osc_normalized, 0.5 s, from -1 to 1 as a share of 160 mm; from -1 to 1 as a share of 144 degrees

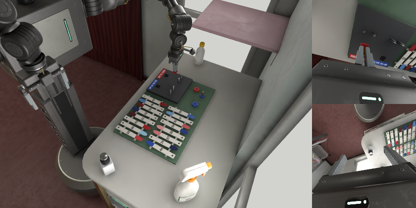R 339 -160 405, 0 0 -100, 0 100 0, 110. L 398 510 103, 1 1 -100, 25 -97 -1, 5. Base. Camera 908 -327 952, -39 51 -77, 78 63 2

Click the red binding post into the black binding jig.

[0.000, 0.000, 0.000, 0.000, 0.000, 0.000, -1.00, -0.247, -0.060, -0.224, 0.000, -0.001, -0.028, 1.00, 0.000, 0.000, 0.000]
